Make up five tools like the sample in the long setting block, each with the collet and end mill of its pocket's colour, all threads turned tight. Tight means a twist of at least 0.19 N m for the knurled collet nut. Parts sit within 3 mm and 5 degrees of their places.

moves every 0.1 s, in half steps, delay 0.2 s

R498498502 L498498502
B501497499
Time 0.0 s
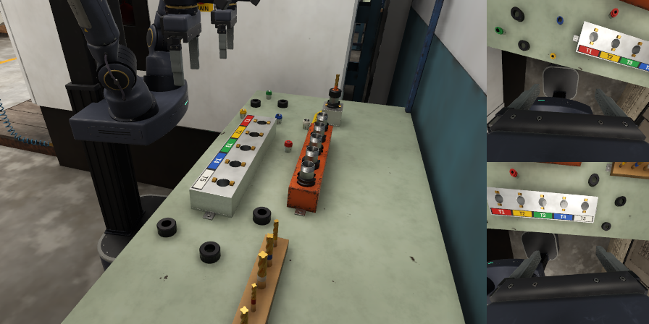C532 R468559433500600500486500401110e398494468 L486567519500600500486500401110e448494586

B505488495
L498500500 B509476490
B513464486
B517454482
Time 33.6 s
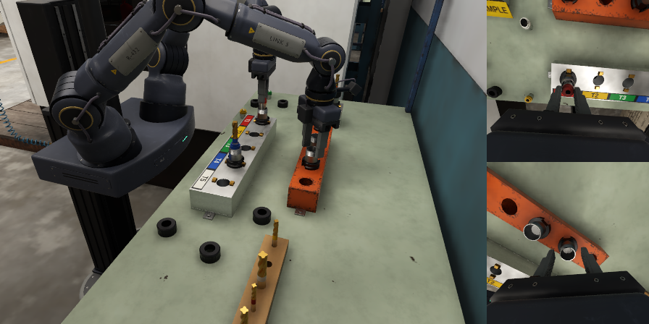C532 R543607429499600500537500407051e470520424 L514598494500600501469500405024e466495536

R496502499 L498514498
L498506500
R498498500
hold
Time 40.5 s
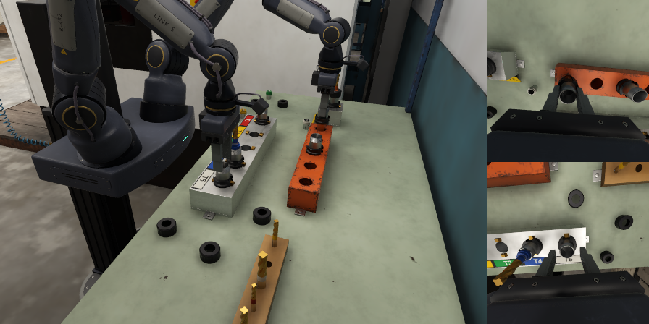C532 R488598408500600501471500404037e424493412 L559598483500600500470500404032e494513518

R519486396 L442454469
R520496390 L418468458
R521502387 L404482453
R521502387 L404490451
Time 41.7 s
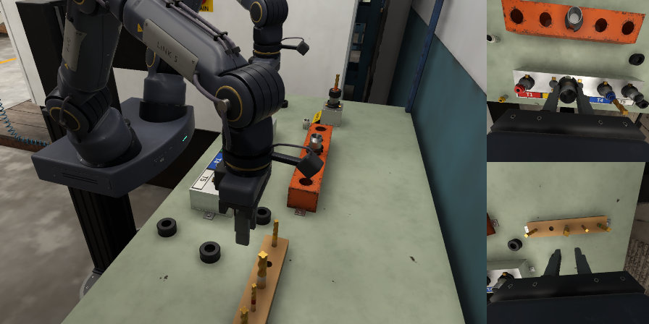C532 R502597341500600500470500405027e447512391 L509587456500600501469501405032e470496516

R506540468 L466530485
R503528493 L487522497
R501514504498500498500 L497510505
L499502504
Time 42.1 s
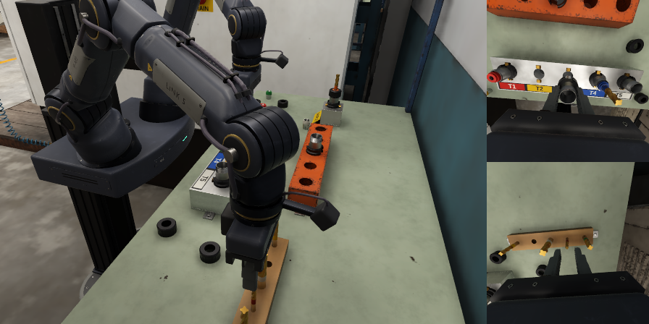C532 R504605332499600501469501405027e452520385 L501593451500600501469501405032e469496512

hold
hold
hold
hold
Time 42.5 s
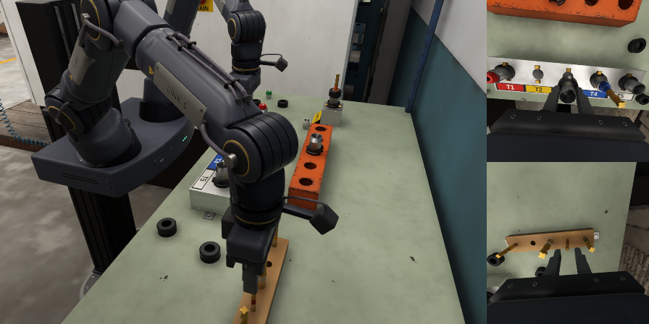C532 R504606332500600500469500405027e452520385 L501594452500600501469500405032e469497512

R499496504 L499496504
hold
R499496504
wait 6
R498506502 L500506502500498500500
R498514502 L500518502
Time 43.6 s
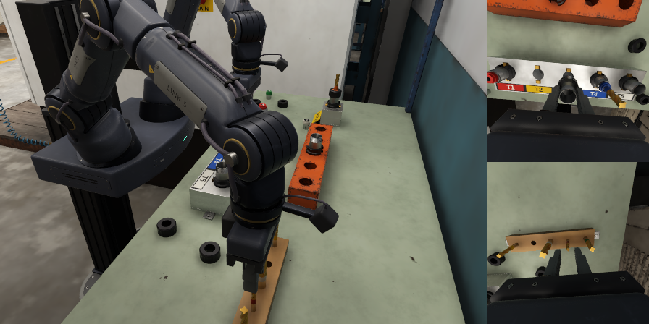C532 R504606333500600500469500405027e452520385 L501594452500600501469500405032e469497512

R498530500 L500536502500498500500
R498542500 L498546502
R498546502 L498544502
R498538502 L499534504
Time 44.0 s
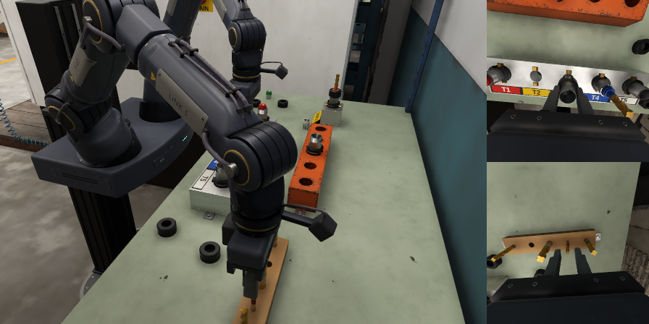C532 R504612333499600500469500405027e453522384 L501602452500600501471500404032e471498509

R498526502 L499524504
R498514502 L498514502
R498506502
L498498502
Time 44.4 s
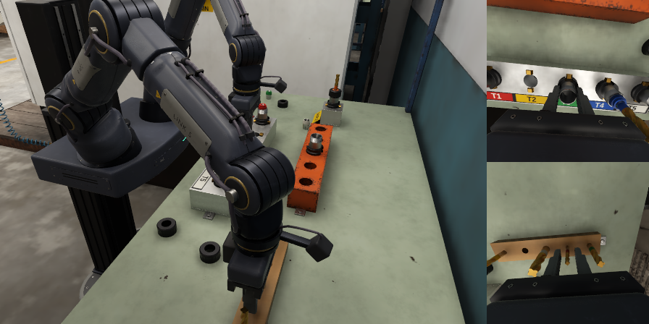C532 R504618333500600500469500405027e455525383 L501608452500600500471500404032e473500506

hold
hold
R498498502500500500473 L498500502500500500515
hold
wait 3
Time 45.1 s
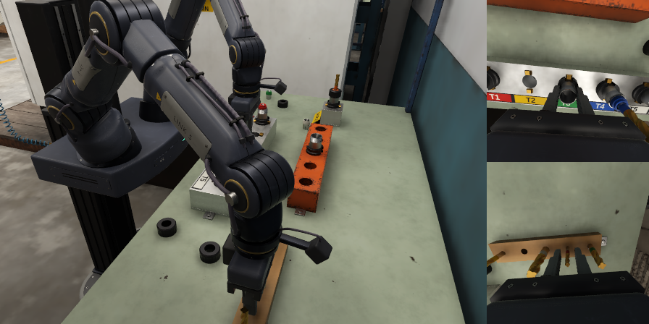C532 R504619333500600500469500405018e455525383 L501609452500600500471500404032e474500506

hold
hold
hold
R498480502 L498482502
R498458502 L499464504500500500497
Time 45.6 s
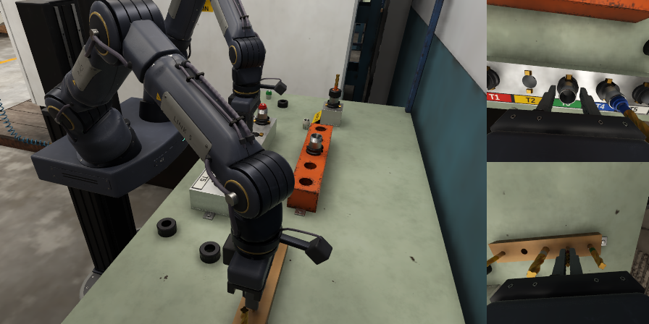C532 R504619333500600500469500405007e455525383 L501609452500600501471501404047e474500506

R499428506 L500446508
R499404515 L502436518
R501396533 L508446549
R503402554 L513464581
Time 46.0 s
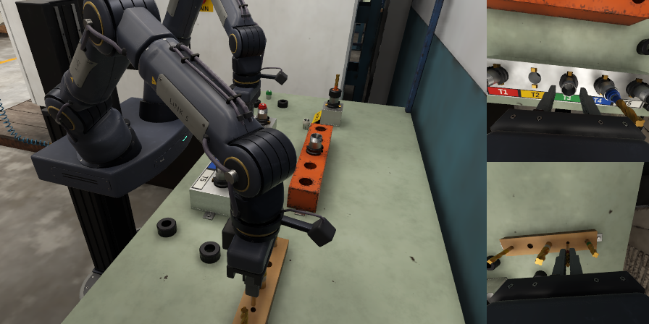C532 R504606334500600500469500405007e451519385 L501599453500600501471501404044e470497511

R505428581 L517484603
R505452601 L519496610
R505474611 L519504610
R508486615e482464553 L519504610
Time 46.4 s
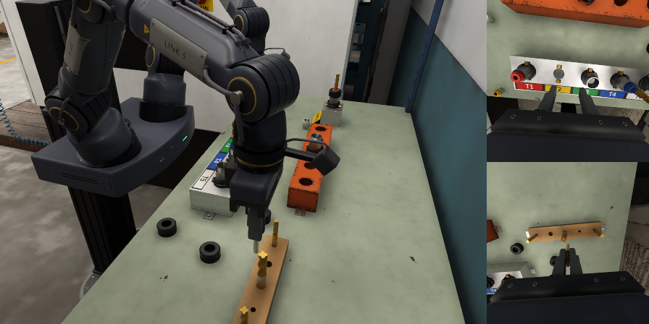C532 R505590349500600500469500405007e445509395 L505594472500600500471500404044e466494526

R508492615e484470550 L519504610
R506492615e483474546 L519506610
R505490613 L518508607
R506490615 L521508608
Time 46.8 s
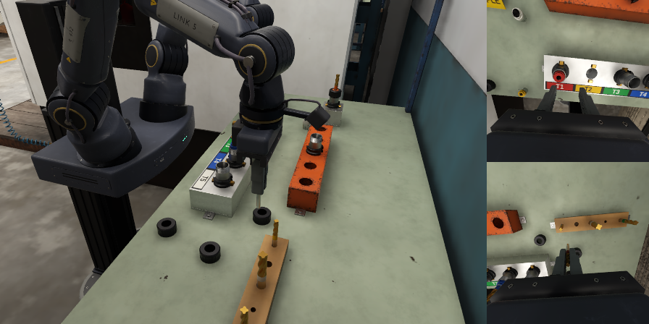C532 R506588373500600500469500405007e441501405 L509596495500600500471500404044e461494539

R505490613 L519510608500502500500
R506490615 L519514608
R506490615 L519516608
R506492615 L521516608
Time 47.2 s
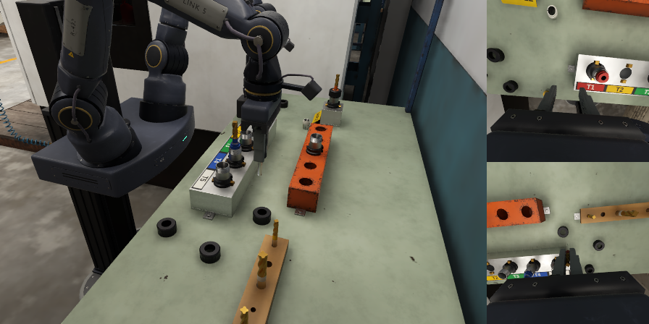C532 R508586397500600500469500405007e438498413 L514598518499600500470500405044e457494546

R505492613 L518516607
R505492611 L518518605
R505492613 L518518605
R506492615 L519518608
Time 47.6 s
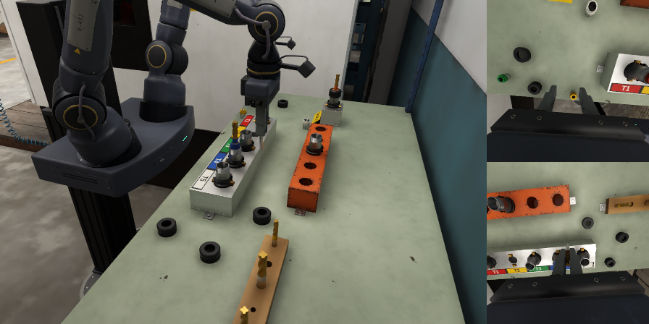C532 R510585421500600500469500405007e437496421 L518602541499600500470499405044e457495549

R505490613 L518518607
R505492611 L518518605
R506492609e514508556 L517518603
R505492613 L517522603
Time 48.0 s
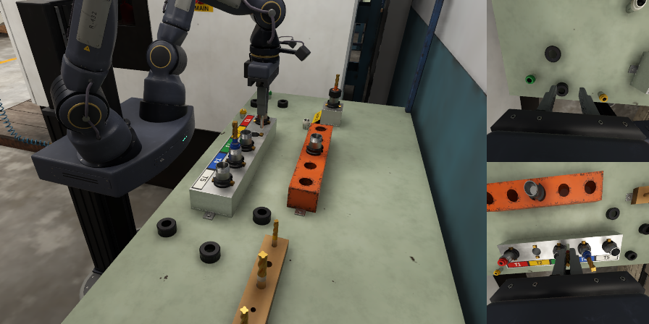C532 R511583445499600500469500405007e440497431 L522606564499600500470499405044e464497551

R505490611 L515532589
R505490611 L511538571502502498500
R504492609 L507536542
R504496609 L502526518
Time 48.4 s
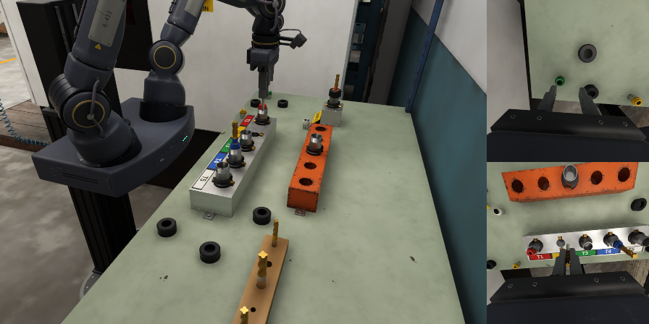C532 R513582469499600500469500405007e443499444 L526613583500600500469500405044e474503555

R503508602 L499514504
R503520583
R501526553
R499526525
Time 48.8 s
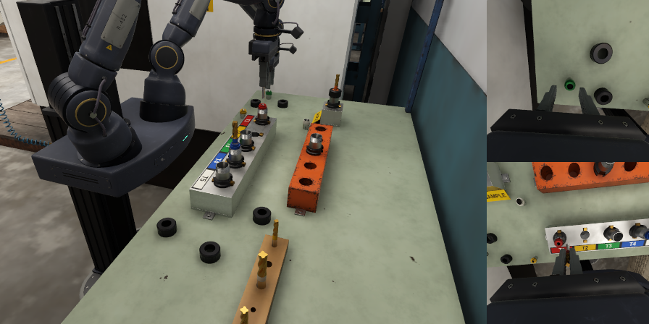C532 R514583491499600500469499405007e447505455 L527617586500600500469500405044e476505556

R497514507
R498504500
hold
hold
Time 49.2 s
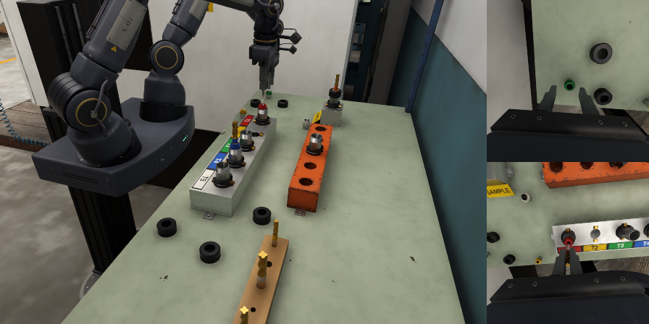C532 R515587494500600500469500405007e448507458 L527617585500600500469500405044e476505556

hold
hold
R497498495 L497498496
R496498493 L497498495
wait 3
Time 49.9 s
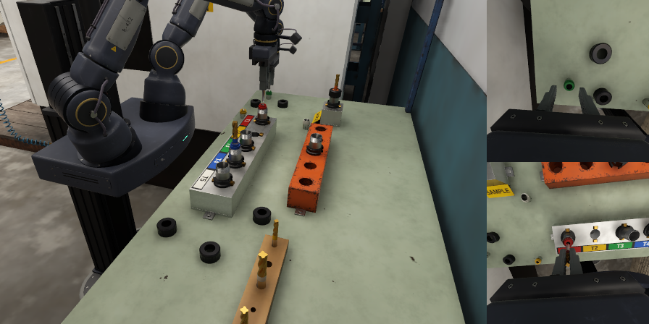C532 R515587493500600500469500405007e448506457 L526617585500600500469500405044e476505556

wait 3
R496508499 L499504496
R496516499 L499512496
R496522499 L497520496
R498522500 L498526498
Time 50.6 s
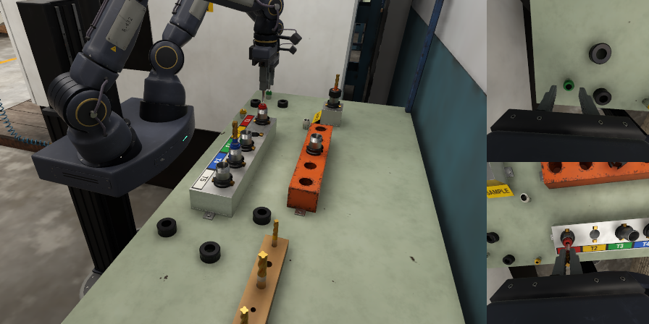C532 R514588493500600500469500405007e449507457 L527618585500600500469500405044e477506556

R496530499 L498522498
R498536498 L498514498
R498532498
R498520498
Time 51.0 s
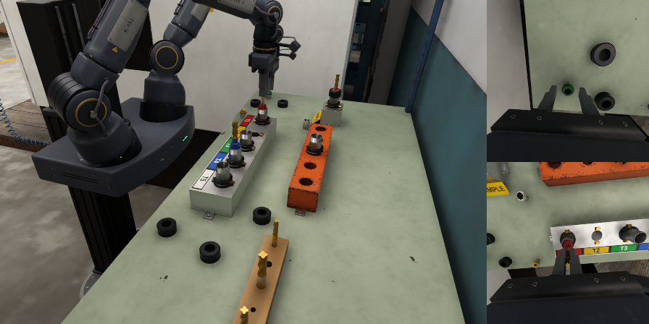C532 R514595494500600500469500405007e450508458 L527623585500600500469500405044e480508556

R496510499
R498502498
hold
hold
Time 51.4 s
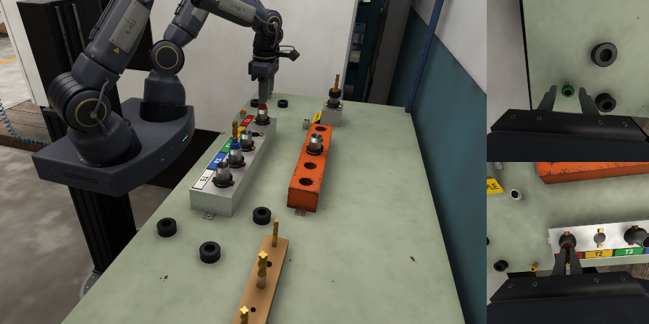C532 R514598494500600500469500405007e451509459 L527624584500600500469500405044e480508556

R498502498500500500516 L498498498500500500460
L498498498500500500460
L498498498500500500460
hold
L498498498500500500460
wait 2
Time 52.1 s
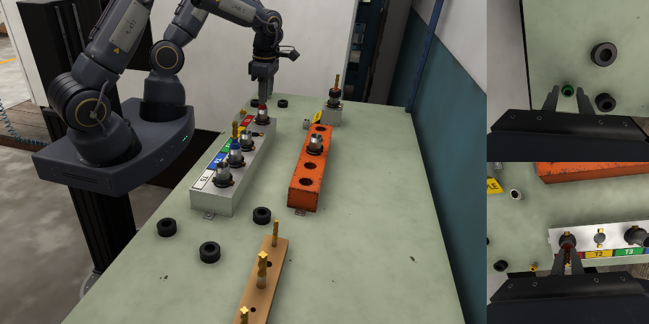C532 R514599494499600500469500405023e451509459 L527624584500600500469500405024e480508556

hold
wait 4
R498482498 L498482498
R498462498 L496464493
R498436498 L491444469
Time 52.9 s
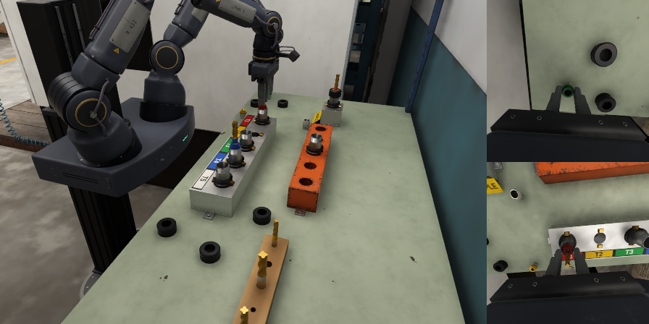C532 R514599493499600500469500405023e451509459 L526624584500600500469500405024e479507556

R496420493500500500508 L485434440
R495430466 L483438418
R493452436 L480446404
R489478408 L479454400
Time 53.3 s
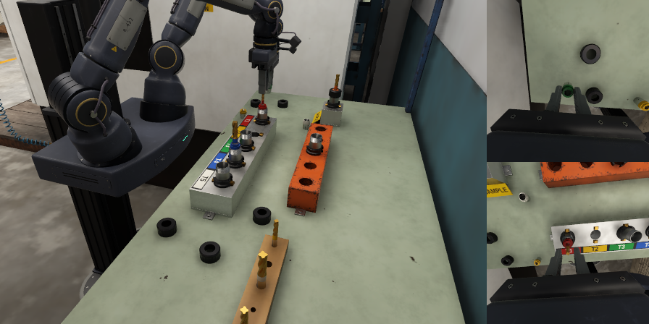C532 R514585492500600500469500405023e447505455 L525612576500600500469500405024e469500552

R488494392e477472448 L479456398
R487506388 L479458400
R489510388 L479458398
R488510386 L479456398
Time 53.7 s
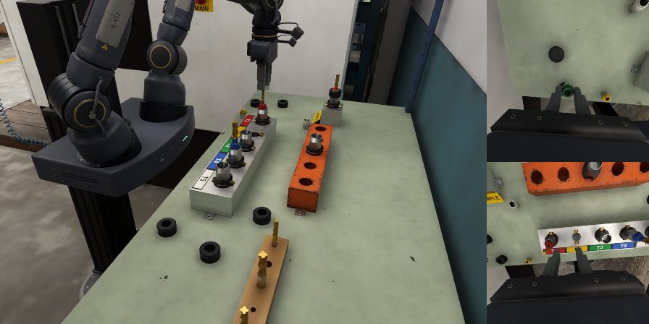C532 R513581473499600500469500405031e442499444 L521603555500600501469501405024e458495550

R488510384 L478456396
R487510388 L479458398
R489512388 L479458400
R488512386 L479458398
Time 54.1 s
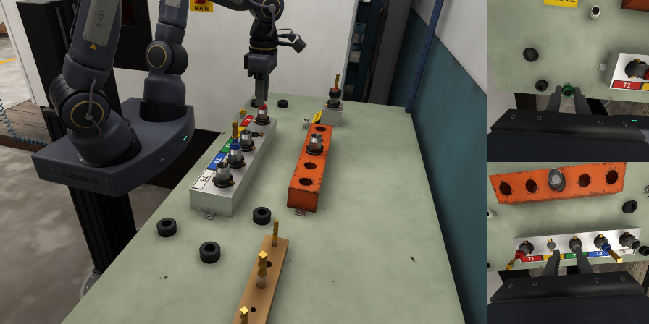C532 R510584449499600500469500405031e439496432 L517594534500600501469501405024e452494550

R487510388 L479458400
R488510386 L479458398
R489510390 L479460400
R489510388 L480468404
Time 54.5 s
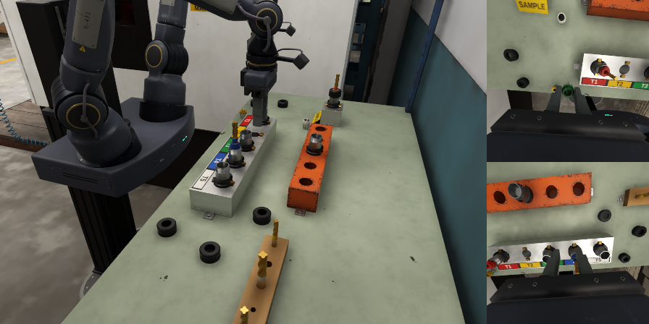C532 R508586425499600500469500405031e437496421 L513585512500600501469501405024e452493549

R488510386 L481476408
R489510388 L481494408
R488510386e510512469 L479508400
R489510388 L480518396
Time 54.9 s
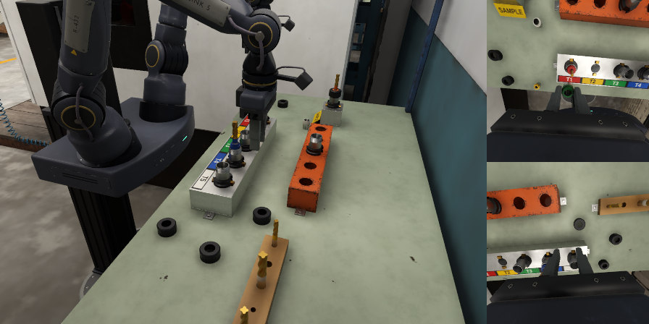C532 R506589401499600500469500405031e437497413 L509579492500600501469501405024e457493542

R489510388 L478520394
R489510388 L478522394e530506420
R489510388 L478526396
R489510388 L482536412
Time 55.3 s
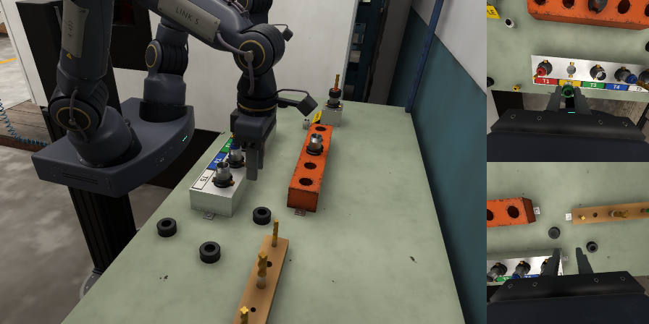C532 R504591377499600501469500405031e440501405 L505583470500600501469501405024e465494527

R490510392 L484542432
R488510394 L489536459
R490510392 L494526483
R489512390 L498514498
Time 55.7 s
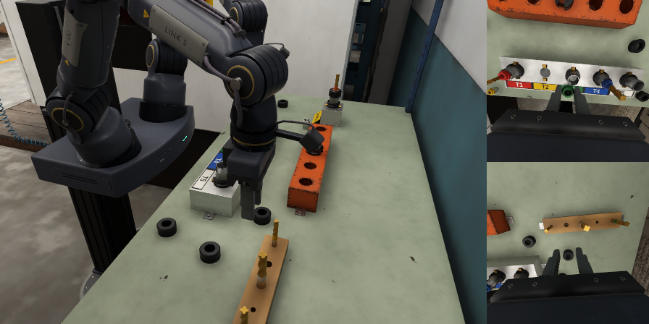C532 R502594353499600501469500405031e444508395 L501591452500600501469501405024e469497513

R490516392
R490526402
R492532424
R494532454
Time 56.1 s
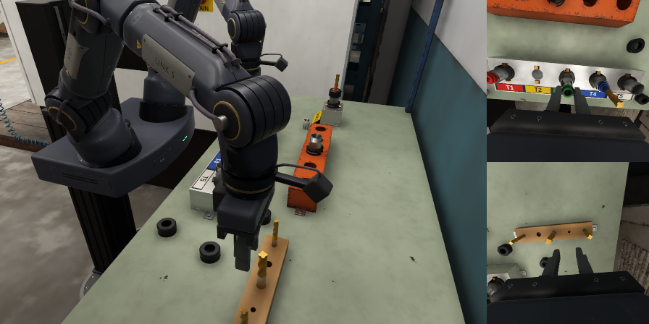C532 R500597329499600501469500405031e449520383 L501594451500600500469500405024e470497512

R496528480
R497514496
hold
hold
